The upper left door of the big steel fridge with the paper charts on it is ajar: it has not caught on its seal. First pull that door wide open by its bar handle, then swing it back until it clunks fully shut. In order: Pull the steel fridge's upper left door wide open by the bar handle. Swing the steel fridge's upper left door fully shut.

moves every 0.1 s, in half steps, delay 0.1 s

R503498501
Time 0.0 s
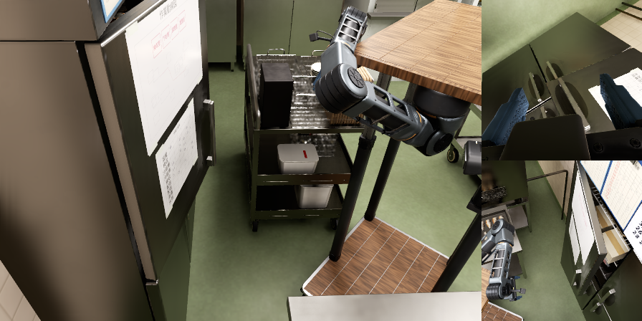C540 R563650527461590478481469407094e561610454

R491500504501500502500
R471502508503500503500
R449508512509494507500
R432514513518484512500
R429518512523472514500
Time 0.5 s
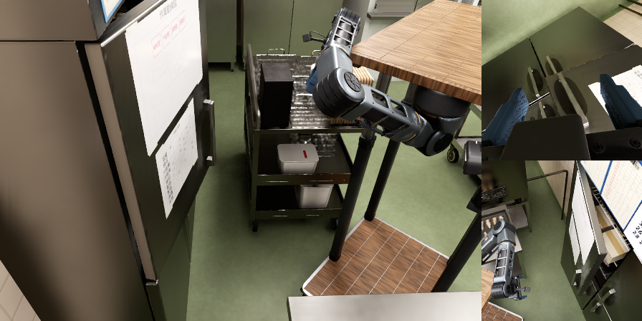C540 R553652528458589482488474404094e559614453

R437518509528460516500
R448518506532454515500
R456518503532454515500
R459518500532454515500e500516478
R461518499534454514500e502516478
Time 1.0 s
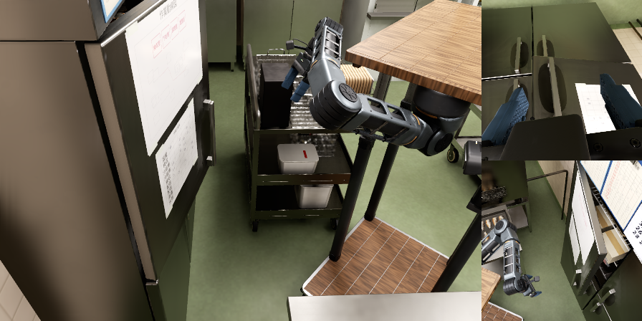C540 R538658529453587488528502404094e558620448

R462520496533454512500
R462522496533456512500
R464522497534456510500
R465522495534454510500
R467522494534456510500
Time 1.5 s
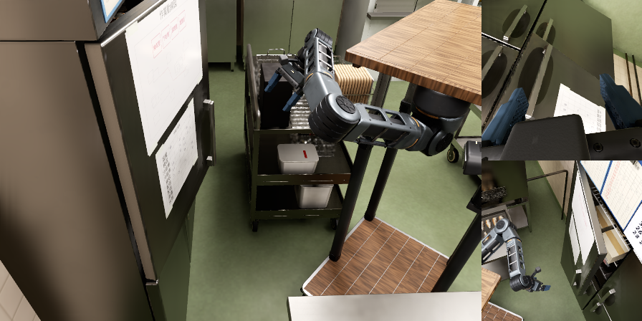C540 R528665528448585493562532429094e557627443

R467524494536456509500
R469526493536456509500
R471524493536456509500
R473522492538456508500e500538478
R473524492537456506500
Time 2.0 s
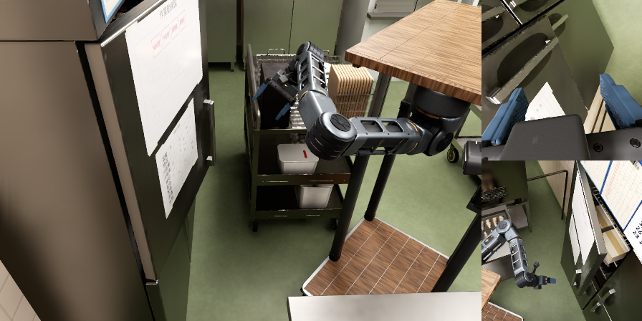C540 R520671526444583499579553468094e556636439

R473524492536456504500
R473524492538458504500
R475522491539458505500
R477522492539458505500
R478522494538458504500
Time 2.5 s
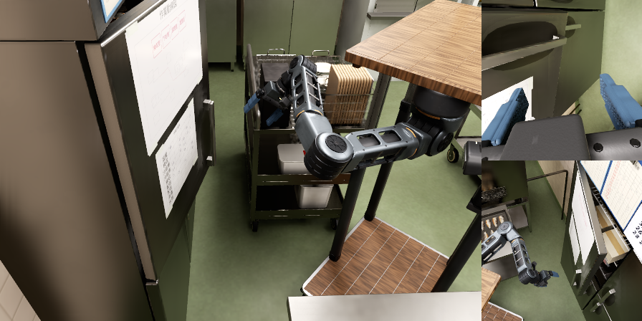C540 R513678524440580504579558519094e555648434

R478522494540458503500
R479520496542458502500e504554488
R481518495542460502500
R481518495539460501500
R481518497541460500500
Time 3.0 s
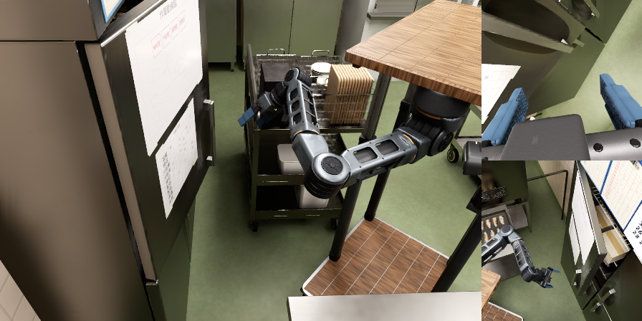C540 R506685522436576510559541569094e556666431

R482516499541460500500
R485514500541462500500
R486512502541464500500
R488508503537468500500
R490506502530474499500
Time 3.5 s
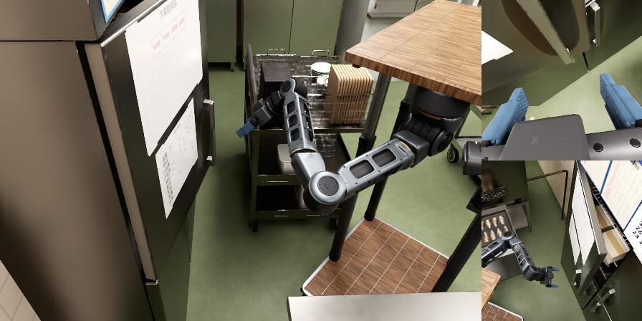C540 R501689522432572514531510595094e558682432

R493502503521482498500
R496500502513490499500
hold
hold
hold
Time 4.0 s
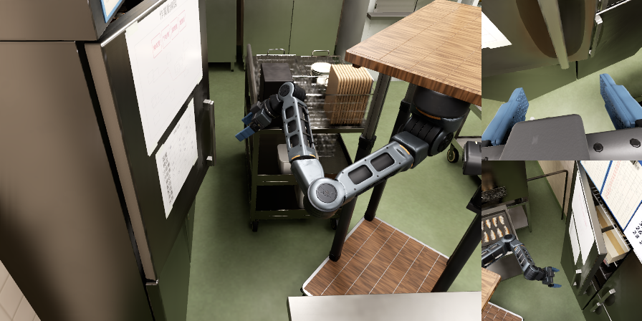C540 R500690522431571516522500597094e558686433

hold
hold
R505496502
R505494502
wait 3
R487512505501500502460e502502499
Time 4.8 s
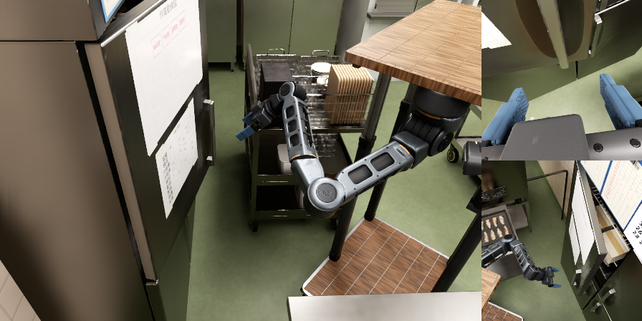C540 R500690522431571516522500597094e558686434

R469528509500500506460
R446540516501500508460
R430546518501500508500
R420546522501502508500
R422544521503502507463e497522523
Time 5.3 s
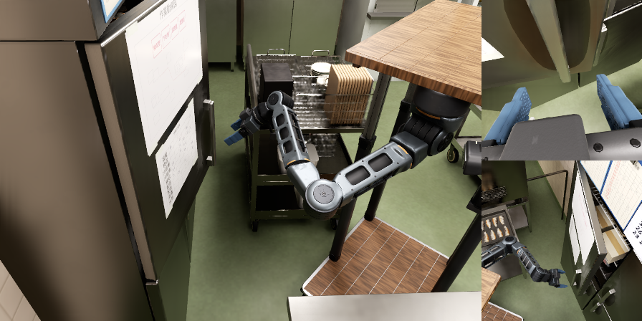C540 R485700526427567517523500597077e558691437

R432538519502500506500e494514522
R447530513502500504460
R465520510502500504460
R479512507501500502460
R491504504500500500460
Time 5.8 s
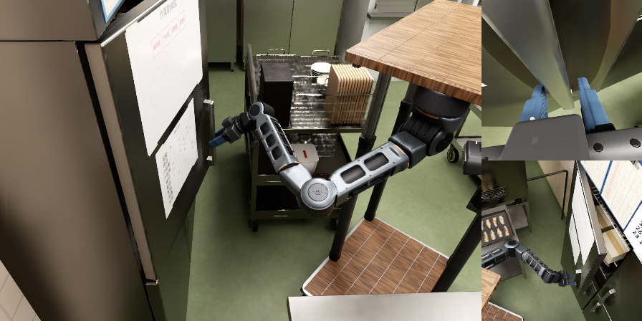C540 R473708529426564518523500597037e557694441

hold
hold
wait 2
Re506524508
Re509540518
Re510542520
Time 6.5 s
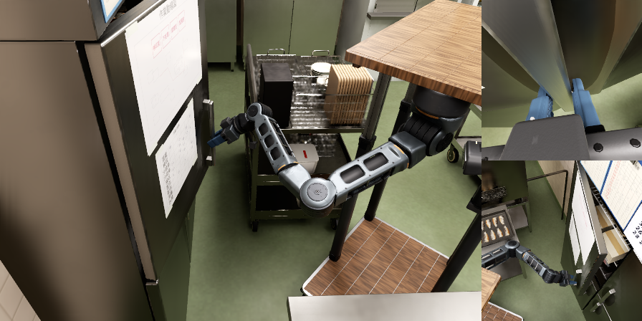C540 R472709529426565517523500597028e557698444

R513496499501504502500
R526496496501506502500
R548498486500512500500
R567498479500516500500
R585498469500520500500
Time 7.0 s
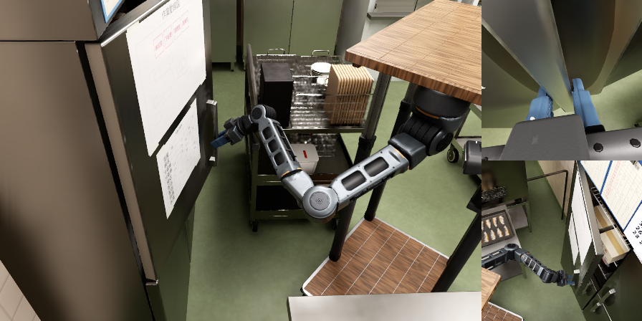C540 R479709527426564522528500596028e563704439

R595498463500522500500
R602500453500524500500e567526422
R602500449499524498500
R600500443499524498500
R595500441499522498500
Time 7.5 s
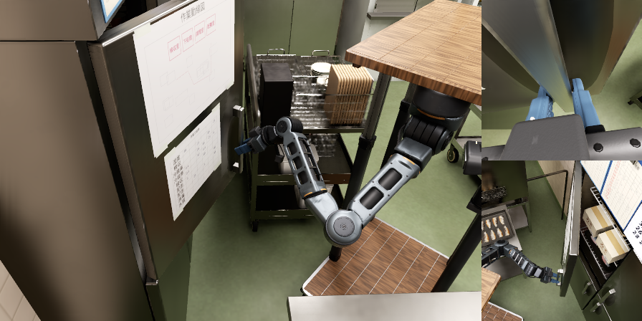C540 R501708517432564536546500589028e576710424

R592502436499522498500e596514428
R591502432497524499500
R587502427497524499500
R583502424499522498500
R577504420499522498500
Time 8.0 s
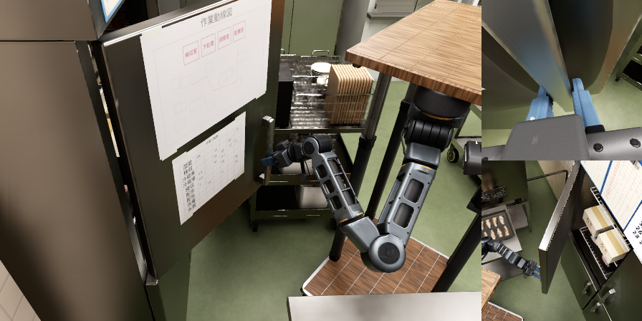C540 R525708500442564550566500576028e603714406

R576504417497522499500e626494454
R573504414497522499500
R567504412497520499500
R562504409499518498500
R559504406497518497500e590522508
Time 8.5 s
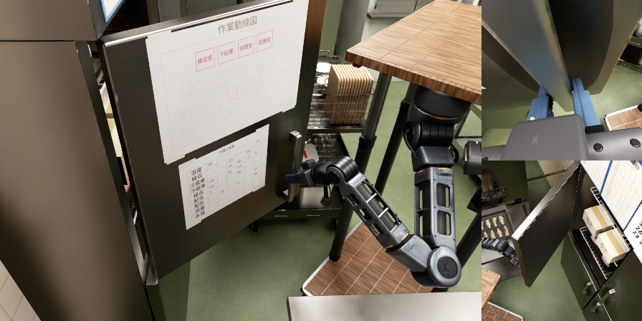C540 R544708478453563562580500560028e635714395

R553504404497516497500e574528517
R550504401497514499500e562526520
R544504397498510501500e550530522
R541504394498508501500e544518517
R534502393498506501500e532508510
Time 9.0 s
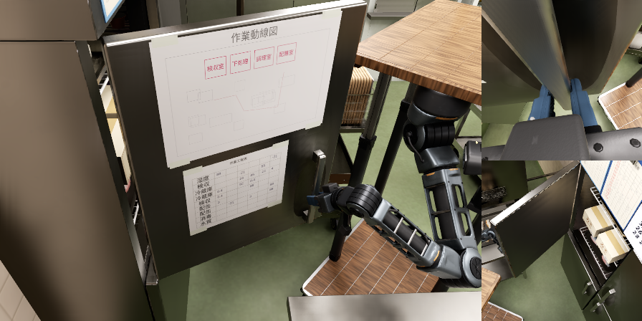C540 R559708450466563569589499545025e655719399

R529502393496504502500e523500503
R526502390496502500500e512500502
R519502388498502501500e502498499
R512502389498502501500e488498498
R508500388498500501500e479498496
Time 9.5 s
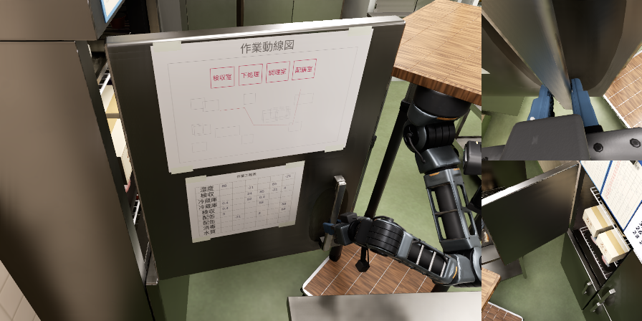C540 R566708422472564572593499537026e655718398

R503500397498498501500e475494493
R499500414e476490490
R496500432498496501500e476494495
R495500450498496501500e481494495
R496500474e490498498
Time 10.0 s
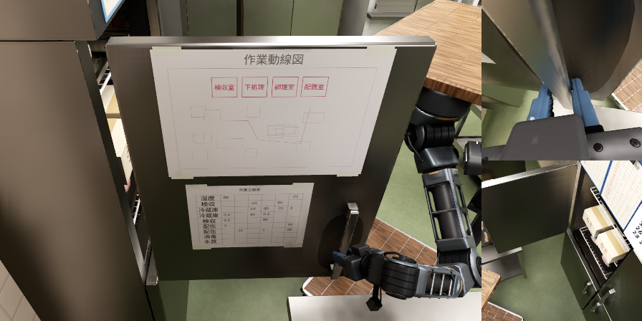C540 R567708400474564572594499534027e650715396

R496500491
hold
hold
R497500519
R499500539e521512509
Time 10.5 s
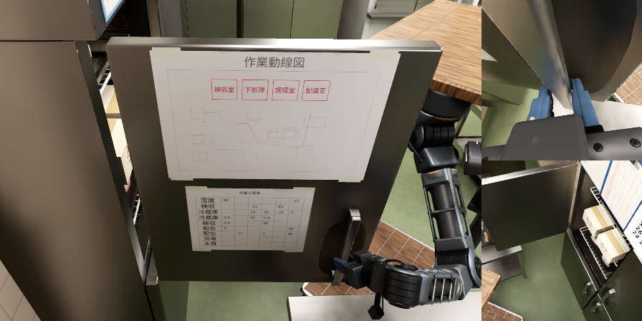C540 R567708397474564572594499534027e648715396

R499500565499494503500e532512510
R497500581499496503500e535512511
R494500600498496501500e526518515
R490502612498496501500e523516514
R485502616498496501500e518514512
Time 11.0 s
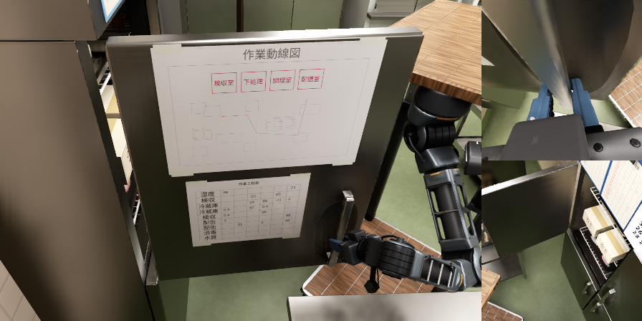C540 R566708416470564571592499540027e655718398

R480502614498494501500e511506506
R476502614498492501500e496510506
R471502614498490501500e482516508
R466502611498490501500
R462502611498488501500e448528515
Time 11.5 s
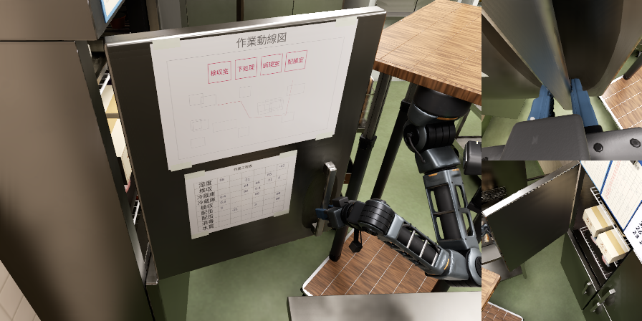C540 R560708447464564568588499547025e654722401

R456502609498488501500e436528518
R451502607498486501500
R447502602496484500500
R444502599496482502500
R438502597498480501500
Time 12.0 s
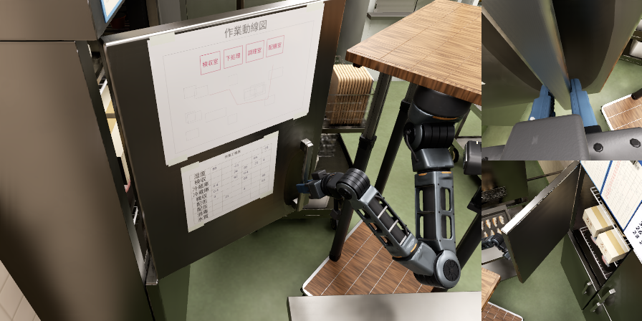C540 R548708472456564564582499557024e640726403

R433502595498478501500
R429502590496478500500
R426502587497478499500
R420502583498478501500
R416502580498478501500
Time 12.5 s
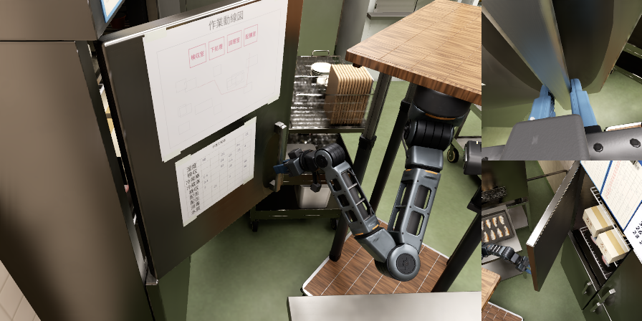C540 R528708497443564552566499575024e608725412

R412500575497478499500e389476550
R411500572497478499500e395472554
R406500567498478501500e402470560
R405500563498478501500e409470563
R403498558498478501500e416468565
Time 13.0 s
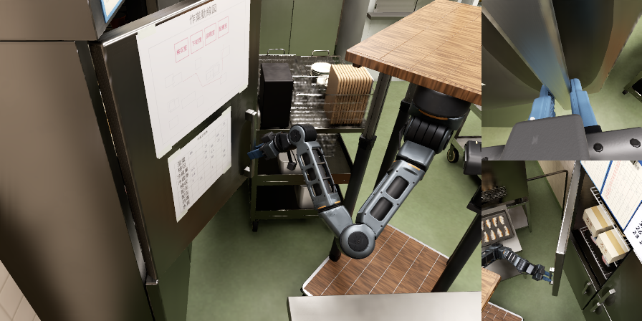C540 R505708515433564537548499588024e581719427

R401498554498478501500e424466568
R397498549498478501500e430464570
R397498545498478501500e436462570
R395498539498478501500e440460570
R395496535498478501500e445458570
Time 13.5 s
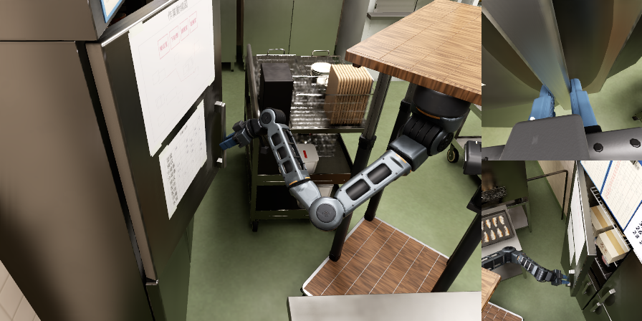C540 R478709527426564521526500596024e562710446

R394496531500478500500e450456573
R394496527500478500500e454452573
R402496519500480500500
R413496514500482500500
R428496510500486500500
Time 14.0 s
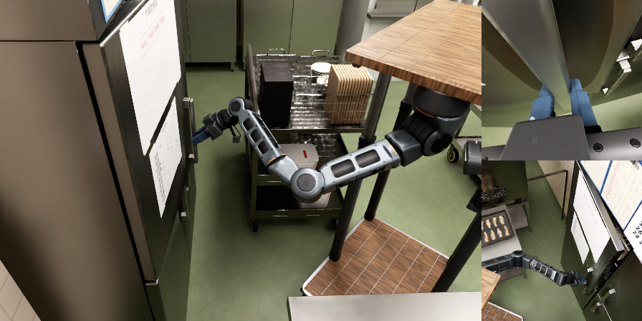C540 R451709533424564504505500600024e551698465

R443496508500490500500
R457496507500492500500
R470496506500496500500
R491496504500500500500
hold
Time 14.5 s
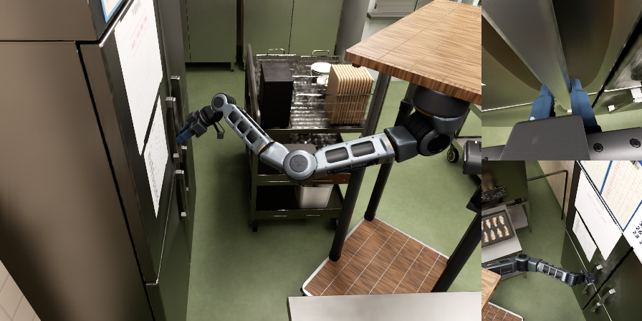C540 R440709533424565498497500600024e548692474

hold
R502494504501502502510
R504494505500502500516
hold
hold
hold
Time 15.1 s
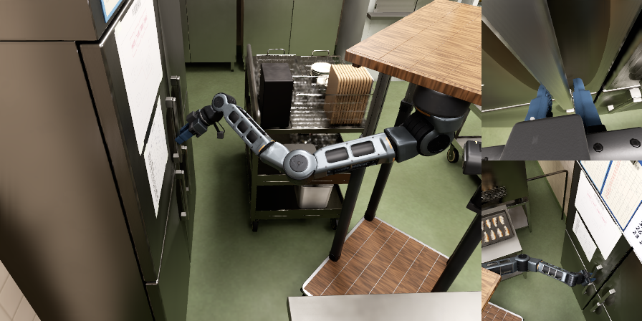C540 R440709534424565498498500600035e548692474

hold
hold
R506494500501500502540
R518492501501500502540
R533488501498500501540
R553478502498500501536
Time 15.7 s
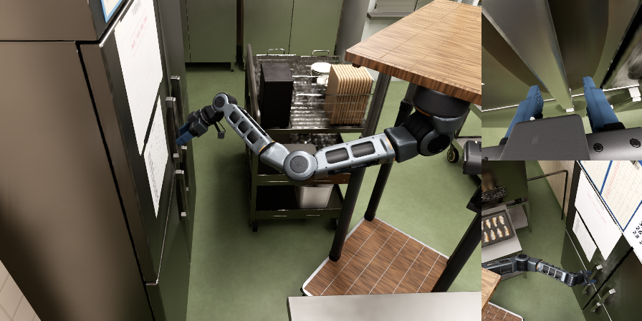C540 R442708534423564498498500600062e548693473

R567472500500500500500e508512466
R580466499e509512464
R585462502e507510471
R586458503e506508478
R579456502e503500481
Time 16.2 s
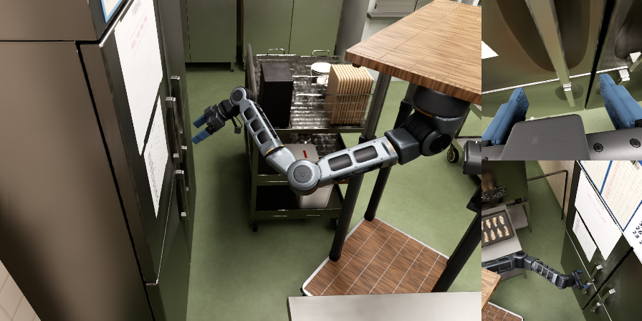C540 R460701535423564499498500600094e550697465

R566460503
R548468502
R527482502
hold
R503496501
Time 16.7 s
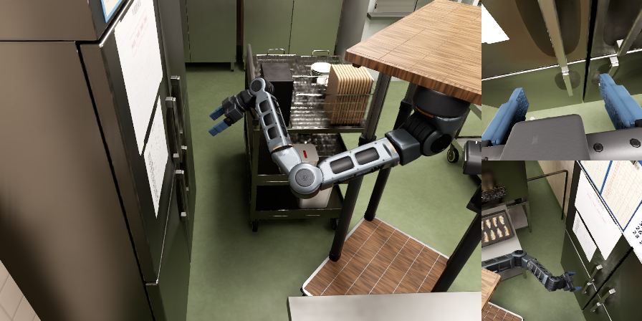C540 R473694535423564499498500600094e551696463

hold
hold
hold
hold
hold
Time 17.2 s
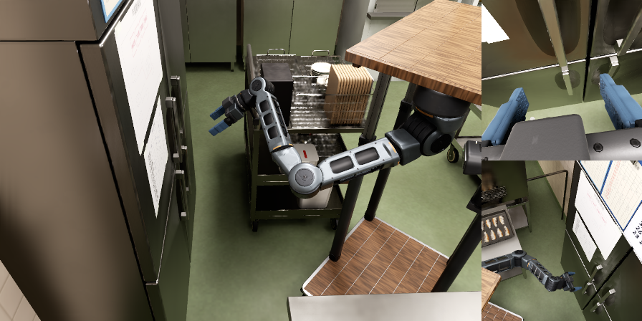C540 R473694535423564498498500600094e551696463

hold
hold
hold
hold
hold
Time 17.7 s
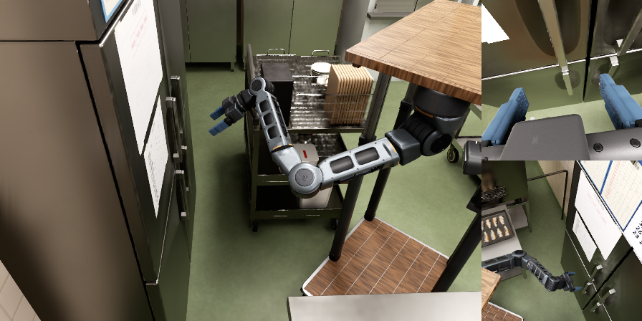C540 R473694535423564498498500600094e551696463

done
